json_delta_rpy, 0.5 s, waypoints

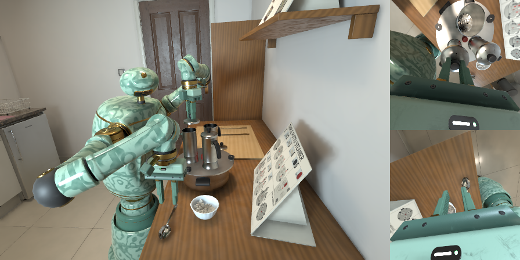R 398 -404 998, 0 -8 -100, -100 -10 0, 30. L 368 -17 1141, 0 0 -100, 75 -67 0, 20. Base. Camera 629 -876 1388, -26 91 -33, 96 26 -6

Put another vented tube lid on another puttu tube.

{"left": {"position": {"x": -9.0, "y": -13.9, "z": -24.4}, "grip": 0.00}, "base": {"forward": 0.0, "left": 0.2, "turn_left": 0.0}}
